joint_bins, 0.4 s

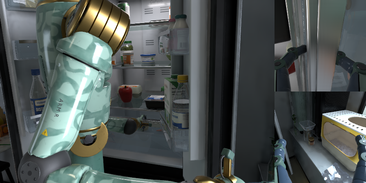R joints -30 0 41 113 105 -47 -5, 263 -318 287, 99 15 -7, 16 -98 12, 83, tips 0 -50 96, 0 49 97. L joints -13 16 -6 87 -74 -45 101, 346 335 173, 74 64 -23, -17 -15 -97, 23, tips 0 13 94, 0 -20 96. Torso joints 740. Camera -85 -578 535, 39 90 -20, 91 -41 -4

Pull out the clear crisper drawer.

128 128 128 128 128 128 128 255 128 128 128 128 128 128 97 112 115 156 103 110 134 24 128 128 128 128 128 128 128
